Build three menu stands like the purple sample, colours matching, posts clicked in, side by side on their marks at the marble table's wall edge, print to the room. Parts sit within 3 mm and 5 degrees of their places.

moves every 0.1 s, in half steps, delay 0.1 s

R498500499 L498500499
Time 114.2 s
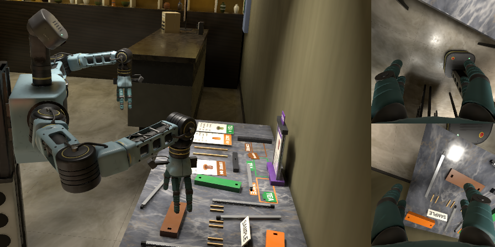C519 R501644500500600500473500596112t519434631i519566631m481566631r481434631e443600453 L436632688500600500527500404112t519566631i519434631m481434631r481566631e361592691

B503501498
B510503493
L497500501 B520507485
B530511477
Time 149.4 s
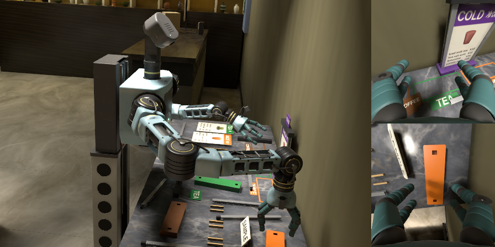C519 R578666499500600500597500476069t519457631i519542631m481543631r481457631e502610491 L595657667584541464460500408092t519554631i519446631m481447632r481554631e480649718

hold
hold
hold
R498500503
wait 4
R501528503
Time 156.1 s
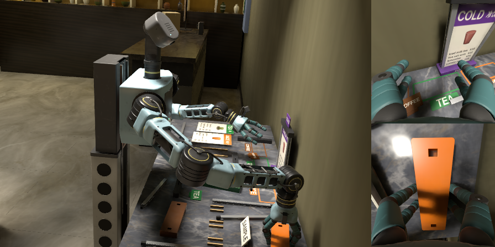C519 R587688513501600500597499476054t519465630i519536631m481536631r481465631e512619500 L595657667584541464460500408092t519554631i519446631m481447632r481554631e480648718

Rt500492500i500508500m500508500r500492500
Rt500492500i500508500m500508500r500491500
Rt500495500i500505500m500505500r500494500
Rr500498500
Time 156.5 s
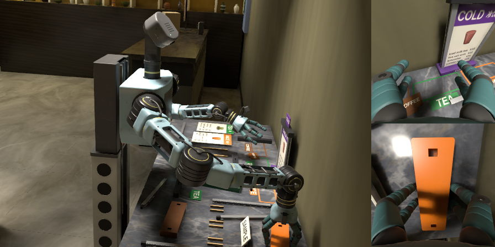C519 R587688513501600500597500476069t519457630i519543631m481543631r481458631e512619500 L595658667584541464460500408092t519554631i519446631m481447632r481554631e480648718

R498494499
R498486499
R498474499t500500501
R499464502e500484496
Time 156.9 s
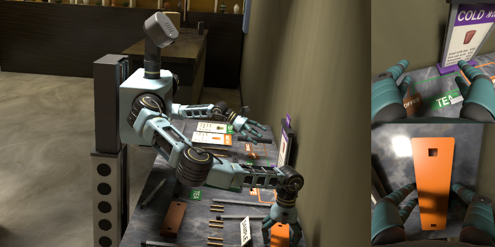C519 R587687513501600500597500476070t519457631i519543631m481543631r481457631e512618500 L595658667584541464460500408092t519554631i519446631m481447632r481554631e480648718

R499458502e503480495
R499456502
R497464501
R497476501
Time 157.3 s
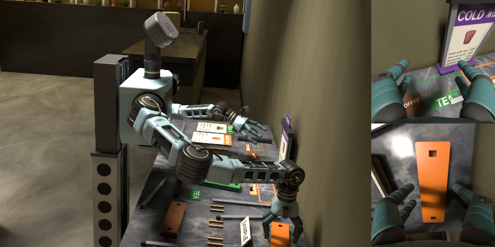C519 R587681513501600500597499476070t519457631i519543631m481543631r481457631e512615498 L595658667584541464460500408092t519554631i519446631m481447632r481554631e480648718

hold
hold
hold
hold
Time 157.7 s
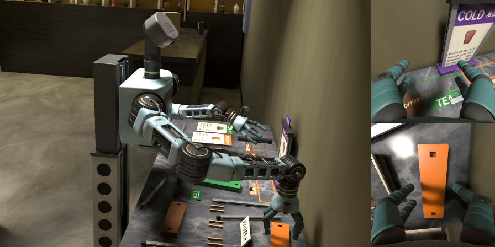C519 R587679513501600500597499476070t519457631i519543631m481543631r481457631e511615498 L595658667584541464460500408092t519554631i519446631m481447632r481554631e480648718

R497472514501496503500
R494448531501494503500
R500432548
R505436556
R514450549500500500500
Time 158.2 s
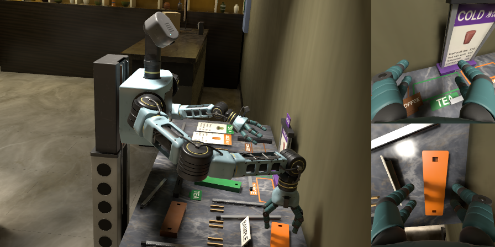C519 R586672517500600501598500478070t519457631i519543631m481543631r481457631e513613499 L595657667584541464460500408092t519554631i519446631m481447632r481554631e480648718

R515466538500502500500
R512480523498504499500
hold
R502496505
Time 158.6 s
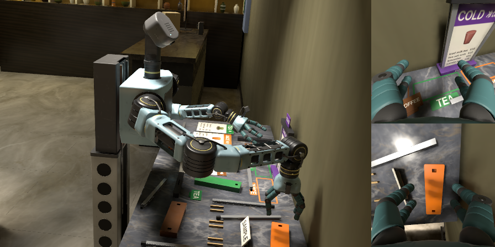C519 R589666523500600500597500477070t519457631i519543631m481543631r481457631e516612501 L596658668584541464460500408092t519554631i519446631m481447632r481554631e480648718

hold
R499498502
hold
hold
R497528501
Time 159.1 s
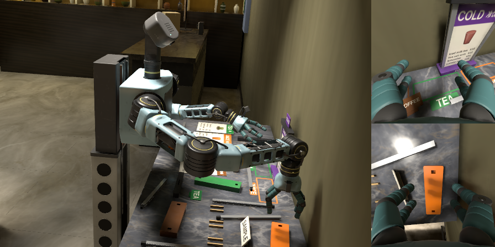C519 R589666524500600500597500477070t519457631i519543631m481543631r481457631e516612501 L595658667584541464460500408092t519554631i519446631m481447632r481554631e480648718

R500558500501502498500
R500584500
R500590500
R499584502e505524512
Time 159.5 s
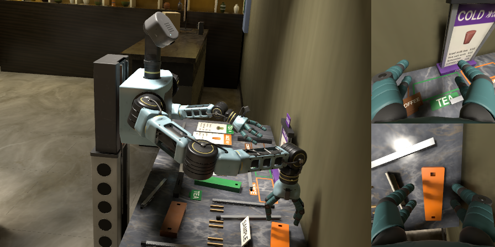C519 R590677524500600500597500476070t519457631i519543631m481543631r481457631e516616502 L595658667584541464460500408092t519554631i519446631m481447632r481554631e480648718

R497570501
R498550499
R498534499
hold
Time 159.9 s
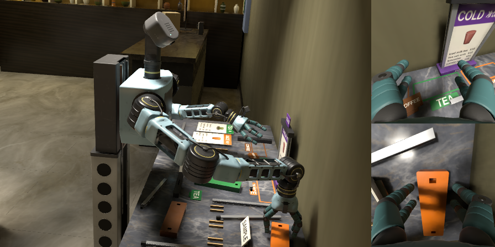C519 R590686524500600500597500476070t519457631i519543631m481543631r481457631e516618504 L595657668584541464460500408092t519554631i519446631m481447632r481554631e480648718

hold
hold
Rt500505500i500494500m500494500r500506500
Rt500511500i500488500m500488500r500512500
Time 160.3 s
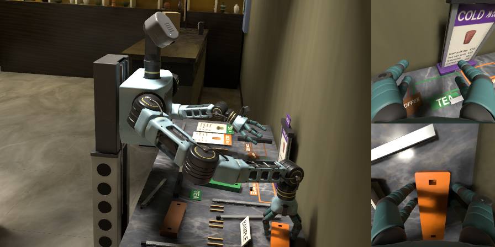C519 R590687524500600500597500476069t519458631i519543631m481543631r481458631e516619504 L595658667584541464460500408092t519554631i519446631m481447632r481554631e480648718

Rt500511500i500488500m500488500r500512500
Ri500493500m500493500r500507500
Rt500506499i500490499m500490499r500511499
Rt500516496i500473494m500474494r500526494
Rt500526492i500459485m500460485r500540485
Rt500526492m500460485r500540485
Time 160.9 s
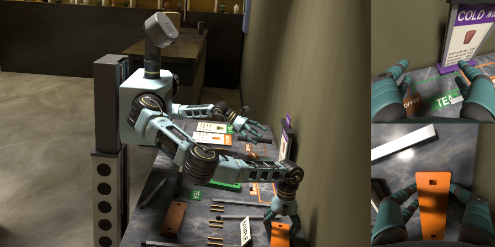C519 R590687524501600500597499476051t519467631i519534631m481534631r481466631e516619504 L595658667584541464460500408092t519554631i519446631m481447632r481554631e480648718

R497496501
R497488501
R497476501
R498454499
R497438501
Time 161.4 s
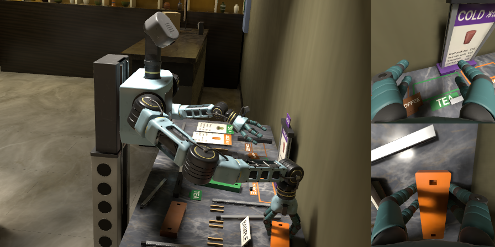C519 R590685524501600501597500476051t519467631i519534631m481534631r481466631e516618503 L596658667584541464460500408092t519554631i519446631m481447632r481554631e480648718

R497444501
R497458501
hold
hold
